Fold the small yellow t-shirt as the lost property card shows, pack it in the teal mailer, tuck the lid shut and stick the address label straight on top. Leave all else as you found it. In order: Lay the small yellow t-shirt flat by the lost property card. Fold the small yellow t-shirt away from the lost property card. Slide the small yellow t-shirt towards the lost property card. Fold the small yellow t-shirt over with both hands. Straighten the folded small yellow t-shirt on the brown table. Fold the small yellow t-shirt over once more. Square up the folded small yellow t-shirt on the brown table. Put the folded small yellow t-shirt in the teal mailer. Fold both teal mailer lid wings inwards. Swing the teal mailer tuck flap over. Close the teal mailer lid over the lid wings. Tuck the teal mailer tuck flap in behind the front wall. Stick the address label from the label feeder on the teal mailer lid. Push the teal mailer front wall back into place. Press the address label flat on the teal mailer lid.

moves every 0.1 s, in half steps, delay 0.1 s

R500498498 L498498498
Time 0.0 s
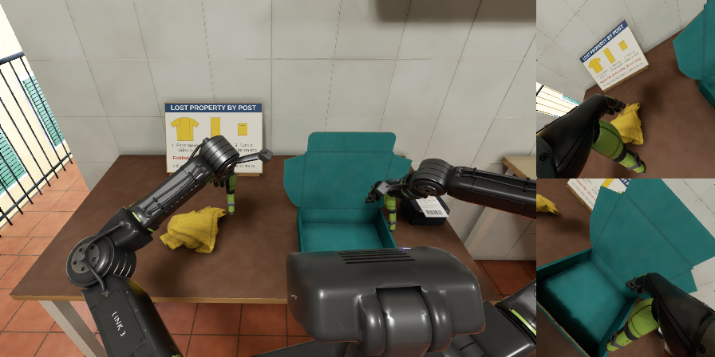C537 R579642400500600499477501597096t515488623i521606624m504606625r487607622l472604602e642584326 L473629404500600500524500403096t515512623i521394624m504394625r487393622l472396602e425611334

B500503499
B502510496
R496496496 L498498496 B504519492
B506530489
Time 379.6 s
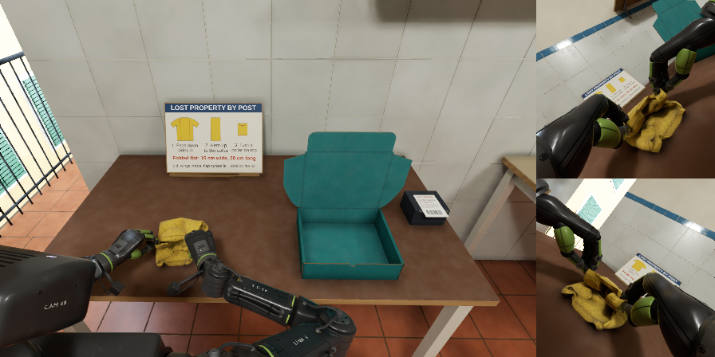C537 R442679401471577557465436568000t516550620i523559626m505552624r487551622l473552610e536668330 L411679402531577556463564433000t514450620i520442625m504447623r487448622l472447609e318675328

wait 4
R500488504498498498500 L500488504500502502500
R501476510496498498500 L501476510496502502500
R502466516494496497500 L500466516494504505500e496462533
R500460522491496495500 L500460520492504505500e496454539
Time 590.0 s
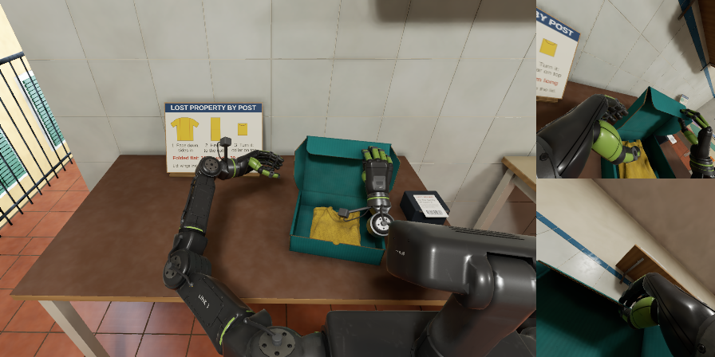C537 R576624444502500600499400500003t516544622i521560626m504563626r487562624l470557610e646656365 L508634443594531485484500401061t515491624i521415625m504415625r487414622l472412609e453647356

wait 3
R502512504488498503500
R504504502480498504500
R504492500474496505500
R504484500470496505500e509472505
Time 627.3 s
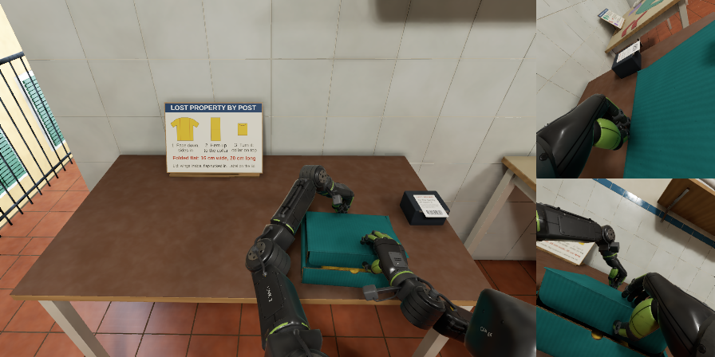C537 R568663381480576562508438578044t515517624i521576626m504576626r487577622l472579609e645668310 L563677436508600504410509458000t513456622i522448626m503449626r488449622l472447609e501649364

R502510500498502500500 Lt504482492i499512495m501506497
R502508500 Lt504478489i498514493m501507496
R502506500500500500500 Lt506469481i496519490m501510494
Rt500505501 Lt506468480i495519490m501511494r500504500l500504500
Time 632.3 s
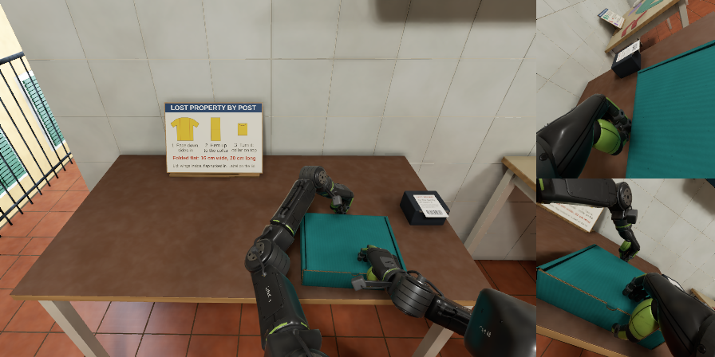C537 R567673375488593534510467594055t515511624i521582626m504582625r487583622l473585609e639665314 L563677436508600504410509458000t511459620i523453624m503449626r487449622l473447609e500649364

R523448493508498499500m500499500r500498500l500498500e521472506 Lt502487496i499507498m500505498
R544450495514500496500t500507500i500497500m500497500 Lt505473488i498515493m501509495
R562456499518500496500t500503500r500497500l500497500 Lt506467482i497519490m501511493
R579464503519498494500t501512499i500493499m500496499 Lt504478488i499514493m501508495
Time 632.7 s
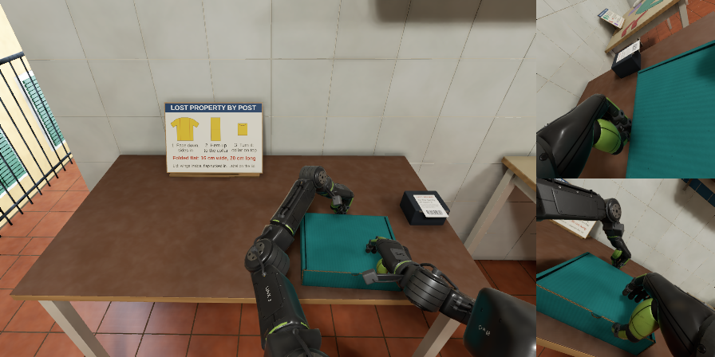C537 R571664374488592537509464593054t515512624i521581626m504582626r488582622l473584609e643660315 L563677436508600504410509458000t512457620i523453625m504450625r487449622l473447609e500649364

R589472506521498494500t500499500i500499500m500499500r500497500l500497500 Lt505486493i504507497m501506496
R591482508521498494500t500507499i500496499m500497499 Lt504495498i504501500m502504498
R588490510522500496500t499498500i500500501m500500501r500498500l500498500e574502445 Lt503504501i503497501m501502499
R582496515520500496500t500498500m500498500 Lt501509503i500492503m500501500
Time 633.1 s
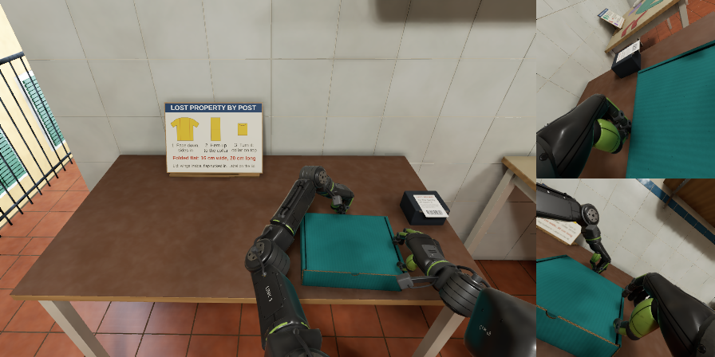C537 R588658376492586550506450586043t516519624i521576625m504578625r488579622l473581609e659661306 L563677436508600504410509458000t511454619i522457623m503448626r487449622l473447609e500649364

R581502519519500494500t500498500i500501500m500501500r500498500l500498500
R583504525517502494500t500499501i500499500m500498500
R584504529518502496500i500498500m500499500r500498500l500498500
R582504531520502496500t500506500i500495500m500498500 Lt502487495i499507497m500505497
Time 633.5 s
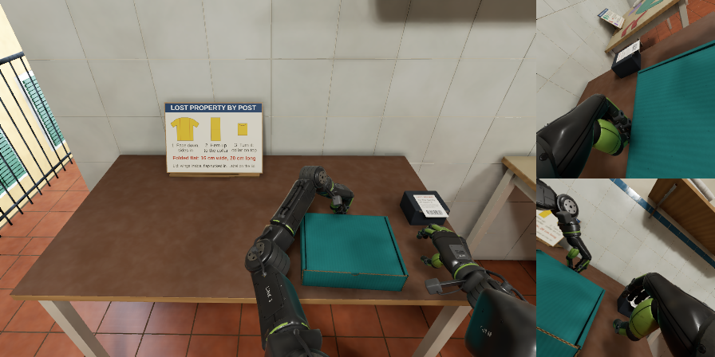C537 R608657382496577563504437577043t515518624i521576625m504577625r488577622l473578609e672662295 L563677436508600504410509458000t512462621i523451625m504449626r487449622l473447609e500649364

R580506531520502496500t500501500i500499500r500498500l500498500e529506454 Lt504472487i498515493m501509495
R574508534517502494500t500501500m500498500 Lt506467482i497518490m501510494
R566510535517500494500i500501500m500498500r500498500 Lt505477488i500512494m501507496
R559512538518500496500m500498500r500499500 Lt506486493i504505498m501506497
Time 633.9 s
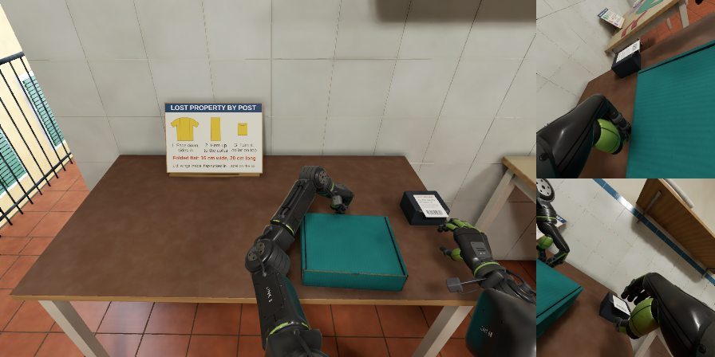C537 R623658389498569572503428569038t515521624i521573626m504575625r488575622l473577609e678663285 L563677436508600504410509458000t510456620i518456623m504450625r487449622l473447609e500649364

R555516540518502498500t500501500i500499500m500499500r500499500l500499500 Lt504495497i504501500m501504498
R546526549516502500500m500499500 Lt503503501i504497502m501502500
R539536560516500500500t500502500i500499500r500499500 Lt501509502i501493502m500501500
R530542567516500500500t500501500m500499500e449546526
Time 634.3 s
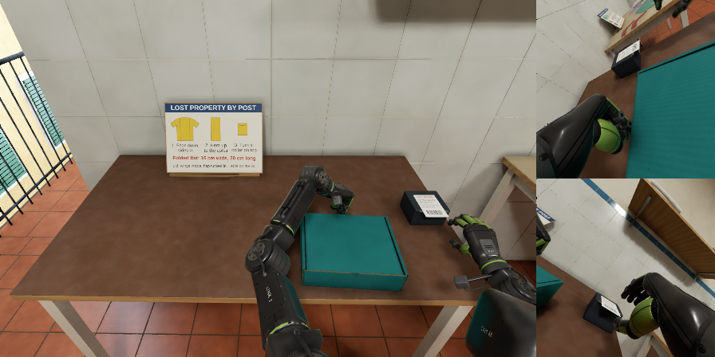C537 R637662400500559581501419559037t515521625i521573626m504573625r488573622l473576609e676669282 L563677436508600504410509458000t511455619i523456624m503449626r487449622l473447609e500649364

R522544568514502500500
R513536561 Lt501502501
R506528554 Lt503487496i499503499m501504498
R501516542502500500500 L500496496t505472488i498511494m501508495
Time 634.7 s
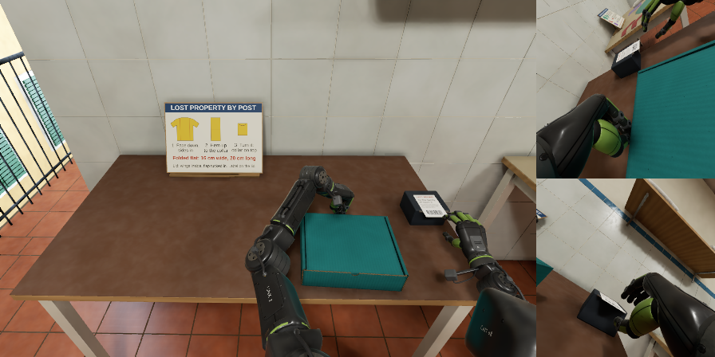C537 R642671415500552586501414552036t515522625i521573626m504572625r488573622l473575609e664678289 L563677436508600504410509458000t512463621i523454624m503449626r487449622l473447609e500649364

R497510530 Lt506467482i498515491m501510494
R500504516 Lt505477488i500513493m501507495
Lt506486493i504508497m502506497
Lt505495498i505502500m502504499
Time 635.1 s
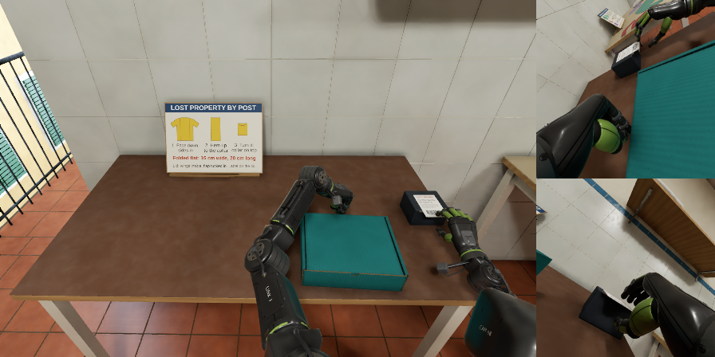C537 R641674422500551586501414551036t515522625i521573626m504572625r488573622l473575609e657679294 L563677436508600504410509458000t509455619i518455623m502450625r487449622l473447609e500649364

Lt503504501i504498501m501502500
Ri500499500l500499500 Lt501509502i500494502m501500500
R500496502
R501494506t500502500i500499500r500499500l500498500 Li500497501
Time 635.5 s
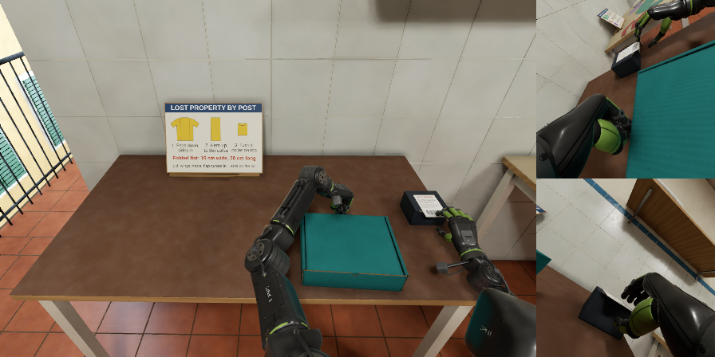C537 R642674422500551586501414551036t515522625i521572626m504572625r488573622l473575609e656679294 L563677436508600504410509458000t512458620i523452625m503450626r487449622l473447609e500649364

R501492512502502500500t500501500i500499500m500499500 Lt502488496i499507498m500504498
R502494516i500499500m500499500r500498500l500498500 Lt504473488i498516492m500509495
R500496518t500505499i500496499m500498500 Lt506467483i497519490m501510494
R502494518t500504500i500496500m500495500r500496500l500496500 Lt505475486i500516491m501509495
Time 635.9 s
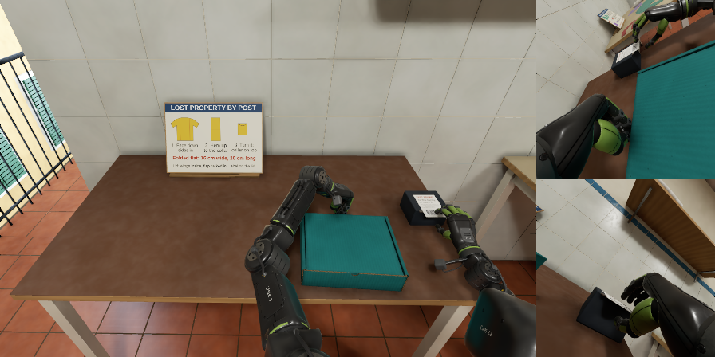C537 R642674425501550586501414550034t515523625i521571626m504572625r488572622l473573609e653679297 L563677436508600504410509458000t512456619i521452625m503451625r487449622l473447609e500649364

R502496516t500503500i500498500m500499500r500496500 Lt506483491i504511495m502507496
R502498516t500506499i500497500m500499500r500496500l500496500 Lt505492496i504506498m501505498
R501496512t500501500i500499500m500499500 Lt503500499i502501500m502502499
R501496508t500504499i500497500m500497500 Lt500510503i499492503m500501500
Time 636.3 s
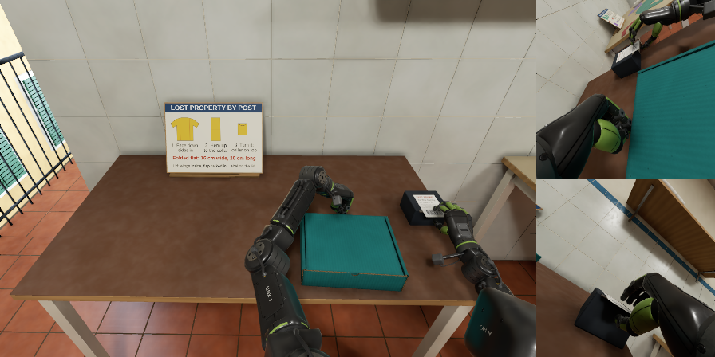C537 R642674430501550586501414550026t515527624i521568625m504569625r488567622l473569609e649678301 L563677436508600504410509458000t513453618i524457623m503449625r487449622l473447609e500649364

Rt500499500i500499500m500499500 Lt500510503
Rt500504499i500497499m500499499
Rt499500500i500499500m500499500 Lt501497500i499502500m501502499
Rt500504499i500497499 Lt503480492i498512495m501506497
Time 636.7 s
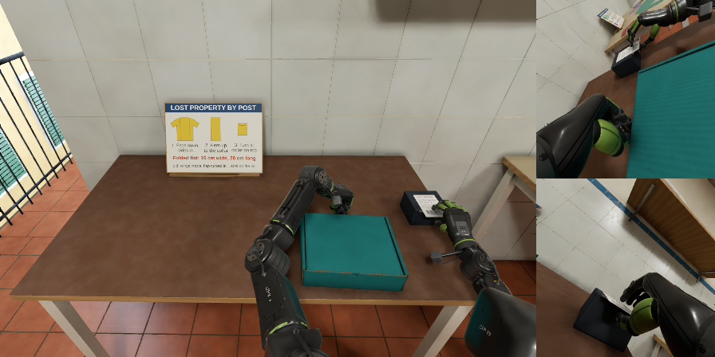C537 R642673431501550587501413550021t515530624i521565625m504567625r488566622l473568609e648677302 L563677436508600504410509458000t513462621i523449625m503450625r487449622l473447609e500649364

Rt500501501i500497501m500497501r500495500l499496500 Lt506467483i497520490m501509494
Ri500497500m500495500 Lt505472485i497516492m501508495
Rt500501501i500497501m500495500r500495500l500496500 Lt503484492i498509496m501506497
Rt500503501i500495500m500495500r500495500l500495500 Lt503493496i501506498m502504498
